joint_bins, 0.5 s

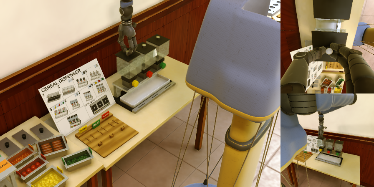R joints 99 24 -113 106 -70 2 -7, 712 -57 390, 0 -1 -100, -100 4 0, 11, tips 0 -15 176, 15 18 177, -15 19 178. Torso joints 945. Base. Camera -559 1402 1522, 50 -62 -60, -78 -63 1

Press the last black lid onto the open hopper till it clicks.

128 129 128 129 128 128 128 0 128 127 129 128 127 128 128 128 128 128 128 128 128
